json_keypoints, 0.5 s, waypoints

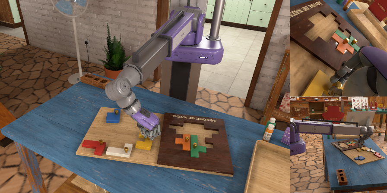R 714 -109 44, 0 0 -100, 4 100 0, 6, tips 16 36 122, 24 54 121, 7 60 123, -9 30 72, -17 31 63. Camera 1398 -34 661, -83 -11 -54, -15 99 3
{"arm": {"points": [714.5, -109.2, 164.1, 713.5, -121.8, 44.1, 714.6, -95.9, 44.2], "thumb": [15.6, 35.8, 121.7], "index": [23.5, 53.7, 120.8], "middle": [6.7, 59.8, 123.0], "ring": [-8.7, 29.5, 72.4], "little": [-16.8, 30.9, 63.1]}}

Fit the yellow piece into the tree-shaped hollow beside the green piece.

{"arm": {"points": [714.1, -108.9, 205.0, 713.3, -118.6, 85.0, 714.2, -98.6, 85.1], "thumb": [15.8, 42.1, 119.5], "index": [23.1, 52.0, 120.2], "middle": [6.0, 54.2, 121.0], "ring": [-8.6, 28.4, 66.4], "little": [-16.5, 30.9, 59.1]}}
